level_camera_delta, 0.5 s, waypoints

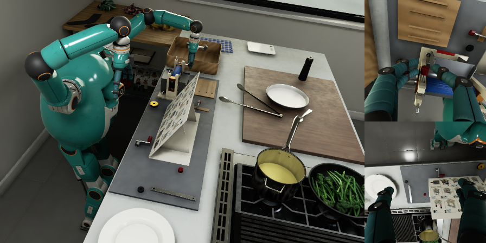R -164 673 1042, 0 100 0, 18 0 98, 126, tips 0 -75 146, 12 74 147, -12 74 147. L 146 906 1701, -1 100 0, -6 0 -100, 26, tips 0 22 146, 12 -21 146, -12 -21 146. Base. Camera 1078, 6 62 78, 99 -10 0

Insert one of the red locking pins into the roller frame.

R500500500 L505500519500500500501t500500500i500500500m500501500 B500500500
